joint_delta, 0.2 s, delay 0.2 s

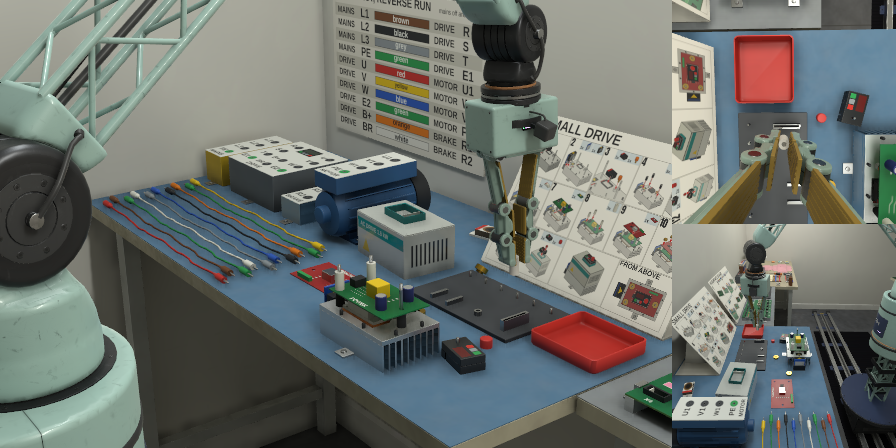R joints -9 47 96 -6 36 113, 846 107 138, 1 -6 -100, -99 16 -2, 13. Torso joints 191. Base. Camera -235 -977 734, 53 78 -34, 82 -57 -3

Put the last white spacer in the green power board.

R475413631511481698495
